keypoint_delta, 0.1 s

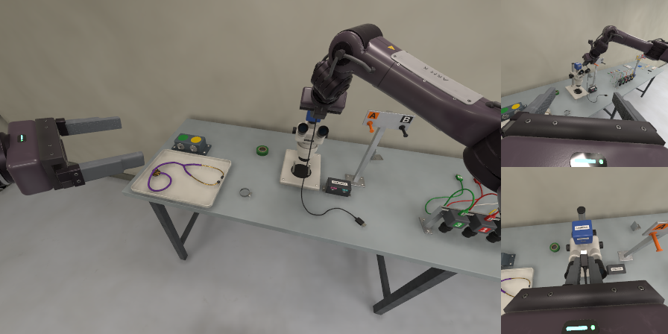R 208 341 593, 16 76 63, 97 0 -25, 14. L -203 204 272, 76 23 61, 62 1 -78, 110. Base. Camera 694, 0 70 72, 100 0 0

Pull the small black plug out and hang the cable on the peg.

R507500498513499497486500502 L500500500 B500500500
